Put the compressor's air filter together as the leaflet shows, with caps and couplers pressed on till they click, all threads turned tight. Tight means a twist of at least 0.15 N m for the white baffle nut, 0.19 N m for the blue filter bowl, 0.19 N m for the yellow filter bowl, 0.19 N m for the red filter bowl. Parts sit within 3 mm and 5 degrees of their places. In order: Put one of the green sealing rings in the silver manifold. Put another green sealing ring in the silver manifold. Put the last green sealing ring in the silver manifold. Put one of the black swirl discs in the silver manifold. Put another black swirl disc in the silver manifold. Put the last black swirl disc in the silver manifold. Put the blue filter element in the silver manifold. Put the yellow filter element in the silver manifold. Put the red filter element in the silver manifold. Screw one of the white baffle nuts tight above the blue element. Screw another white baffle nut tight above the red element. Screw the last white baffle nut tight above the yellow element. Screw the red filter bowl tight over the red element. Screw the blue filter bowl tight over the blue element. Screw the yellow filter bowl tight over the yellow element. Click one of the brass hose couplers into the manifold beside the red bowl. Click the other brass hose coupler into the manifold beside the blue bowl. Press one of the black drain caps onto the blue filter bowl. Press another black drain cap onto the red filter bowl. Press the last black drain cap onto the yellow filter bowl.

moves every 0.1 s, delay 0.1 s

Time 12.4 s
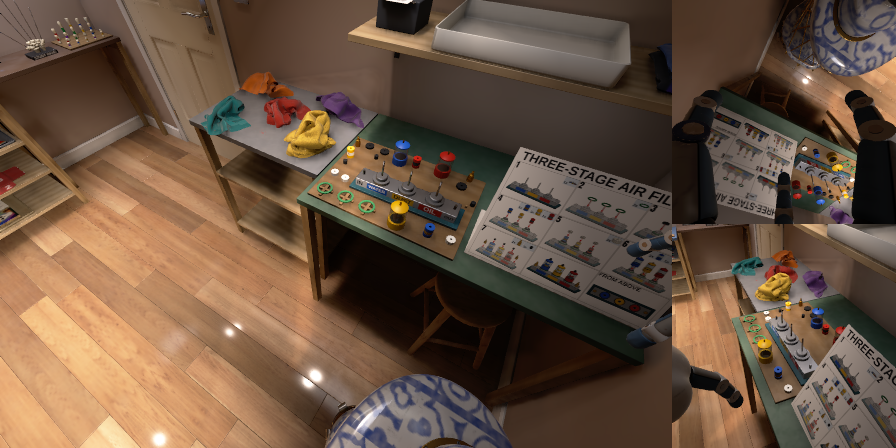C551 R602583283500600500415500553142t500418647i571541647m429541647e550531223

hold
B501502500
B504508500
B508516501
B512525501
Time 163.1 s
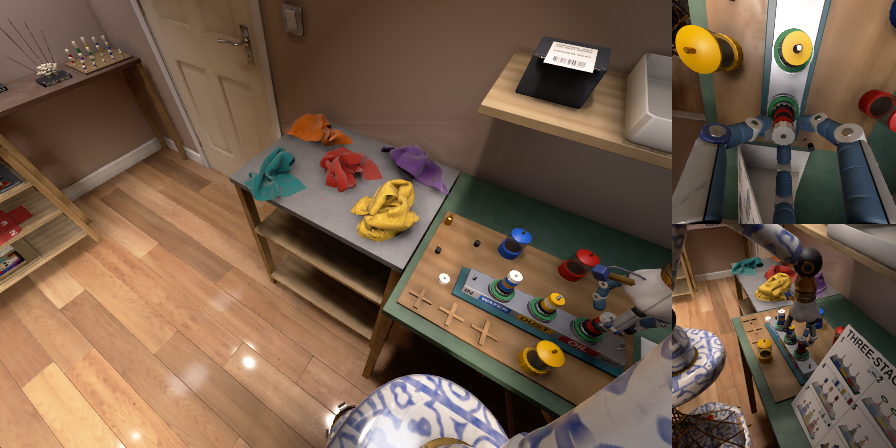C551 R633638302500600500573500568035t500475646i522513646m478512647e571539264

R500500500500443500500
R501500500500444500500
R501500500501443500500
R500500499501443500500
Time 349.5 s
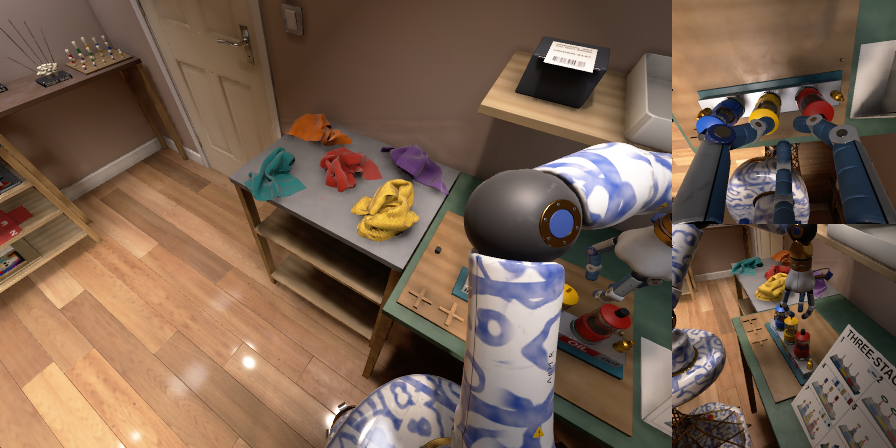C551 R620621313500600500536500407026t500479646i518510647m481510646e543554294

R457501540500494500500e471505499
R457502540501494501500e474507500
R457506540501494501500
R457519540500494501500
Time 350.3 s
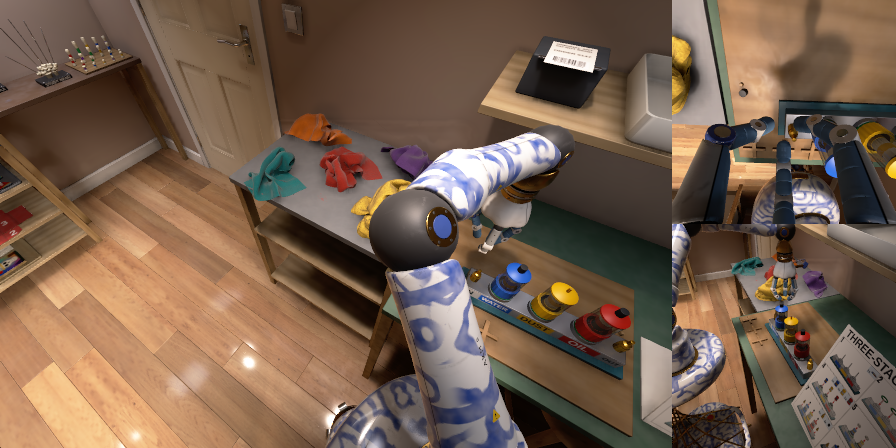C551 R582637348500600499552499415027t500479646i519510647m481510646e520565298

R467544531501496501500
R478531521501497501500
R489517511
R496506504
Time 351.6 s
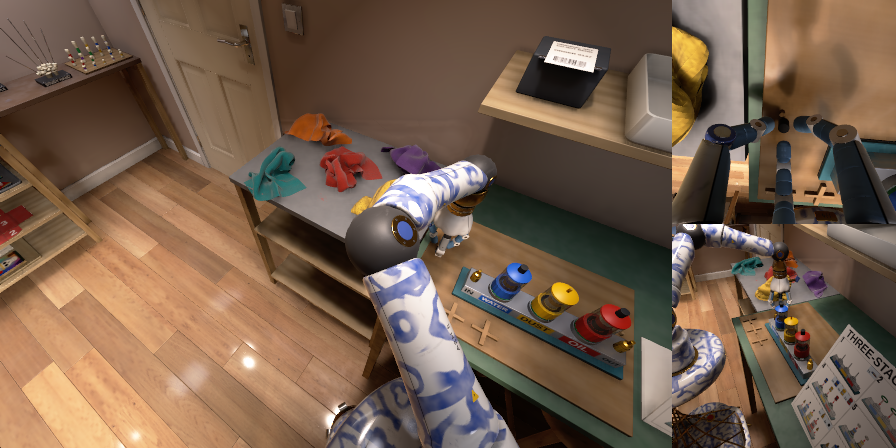C551 R569660360500600500557500418027t500479646i519510647m481510646e514578304

R500504499
hold
hold
Rt500505500i495498500m504498500
Rt500510500m509495500
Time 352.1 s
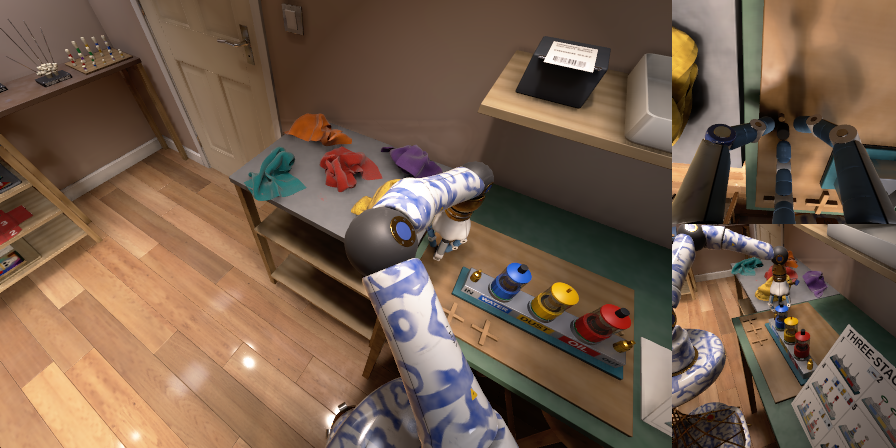C551 R569663359500600500557500418027t500479646i519510647m481510646e513579304

Rt500504501i495497500
Rt500505500i495497500m504498500
Rt500501499i498499499
Rt500505498i494497497m505498497
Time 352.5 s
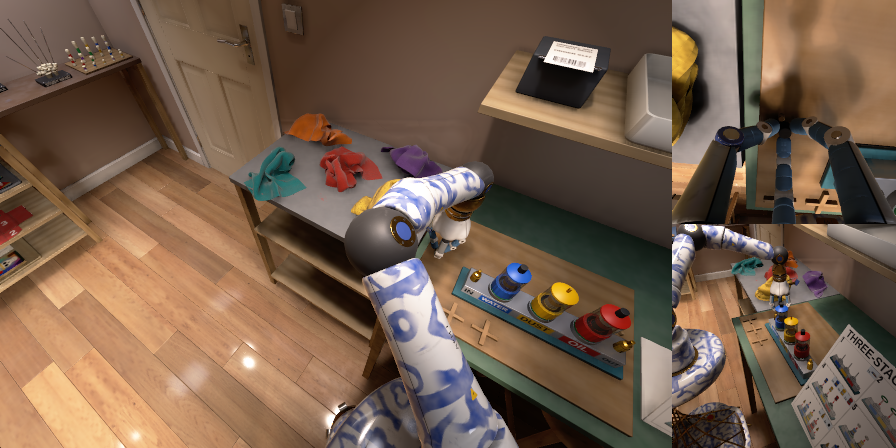C551 R569663359500600500557500418013t500486647i514508647m488507647e513579304

Rt500508496i490494494m510494494
Rt500506497i492495495m508495495
hold
hold
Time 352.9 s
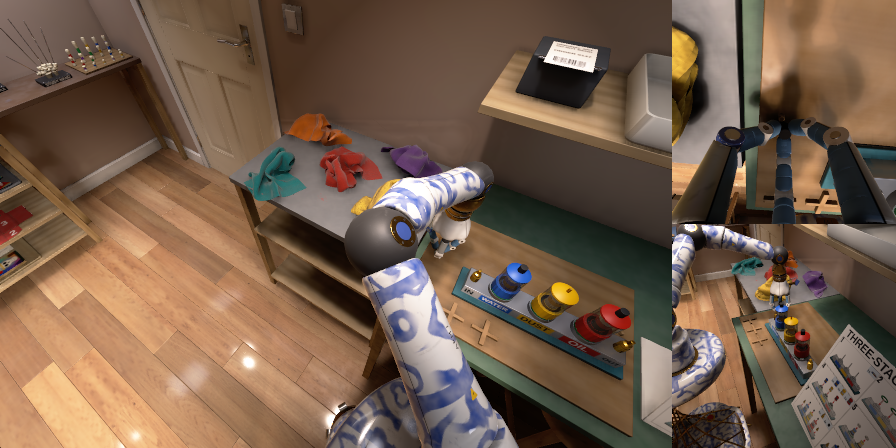C551 R569663359500600500557500418010t500488646i512507646m489506646e513579304

R500496500t500506497m508496496
R502489498i492496496
R507477493
R514465486e503482491
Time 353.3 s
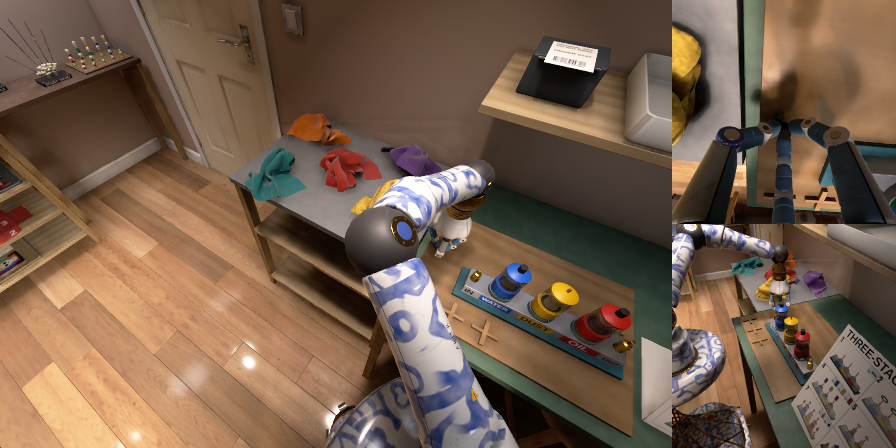C551 R569660359500600500557500418010t500488646i512507646m489506645e514578304

R524457476i491495495e506476488
R532453467t500507497m509495495e511472486
R537452462t500508496i489494494m510494494e515471485
R539452461e518472485
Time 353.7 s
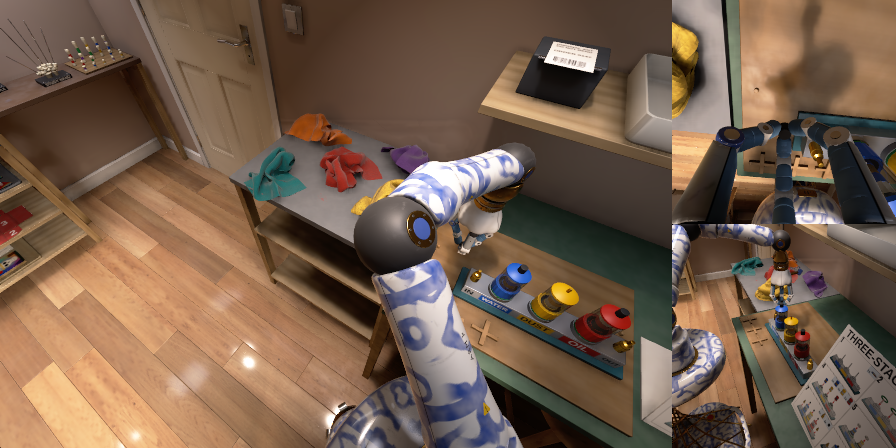C551 R579643349500600500557501418010t500488646i512507646m489506645e517568299

R539453460e520474485
R540455460499500499500e521477486
R540464459e522481489
R539476460
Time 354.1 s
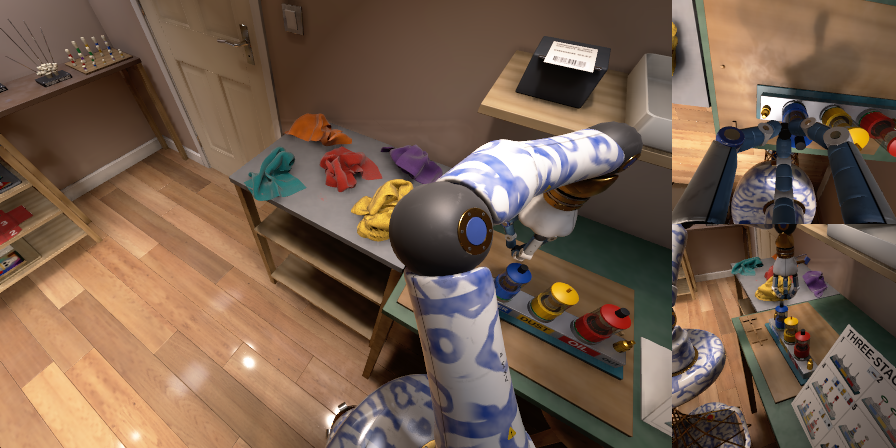C551 R596623332500600501557501418010t500488646i512507646m489506645e525556292

R535492464
R529505470499501500500
R519510480
R510511489
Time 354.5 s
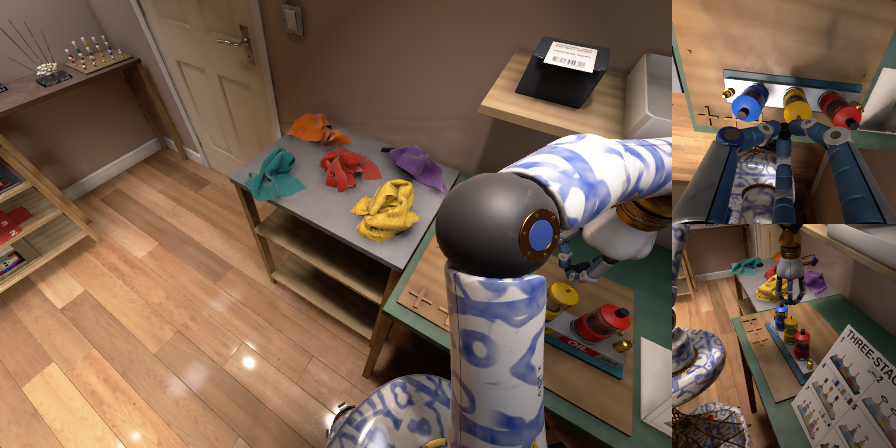C551 R611618316500600501556501417010t500488646i512507646m489506645e535551289

R504507496
hold
hold
hold
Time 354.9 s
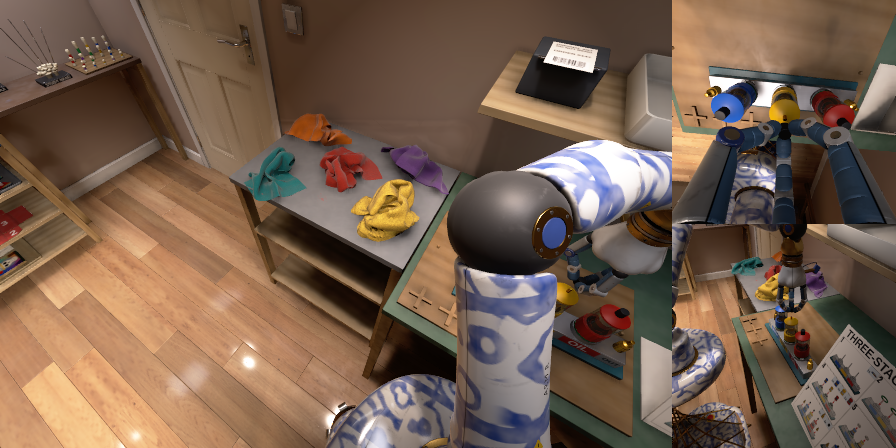C551 R614622313500600500556500417010t500488646i512507646m489506645e536551290

hold
hold
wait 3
R500505500499500500500
R501510499498500500500
